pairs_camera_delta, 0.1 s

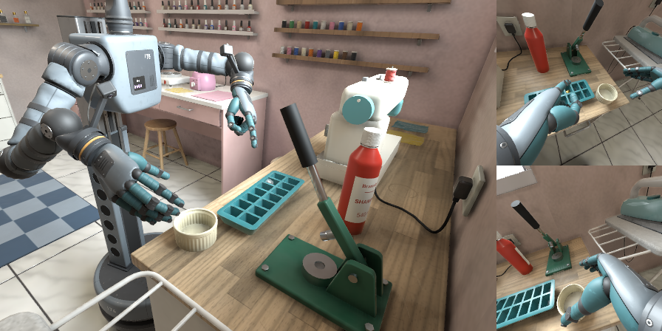R -150 45 515, 68 44 58, 42 41 -81, 96, tips 15 -12 123, 21 105 124, 4 106 125, -13 106 122, -28 105 102. L -63 -79 703, -60 80 1, -71 -54 45, 0, tips 32 -83 87, 27 -144 96, 5 -40 64, -9 -37 59, -21 -38 54. Camera 1208, 4 -89 -45

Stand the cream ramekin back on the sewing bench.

done
